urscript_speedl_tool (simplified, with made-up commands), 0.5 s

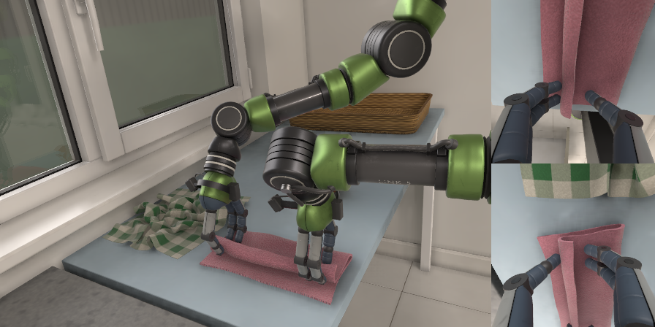R -90 419 686, 0 100 0, 54 0 84, 34, tips 0 -26 146, 12 25 147, -12 25 147. L 81 419 574, 0 100 0, 54 0 84, 34, tips 0 27 146, 12 -25 147, -12 -25 147. Base. Camera 1231, -4 35 94, 99 12 0

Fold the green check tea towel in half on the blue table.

right: speedl(in_tool([-0.001, -0.030, -0.001, 0.00, 0.00, 0.00]), a=5)
right: rq_move(183)
right: set_thumb([0.000, 0.000, 0.000])
right: set_index([0.000, 0.000, 0.000])
right: set_middle([0.000, -0.002, 0.000])
left: speedl(in_tool([0.000, -0.029, -0.001, 0.00, 0.00, 0.00]), a=5)
left: rq_move(184)
left: set_thumb([0.000, -0.003, 0.000])
left: set_index([0.000, 0.000, 0.000])
left: set_middle([0.000, 0.000, 0.000])
set_base([0.000, 0.000, 0.000])
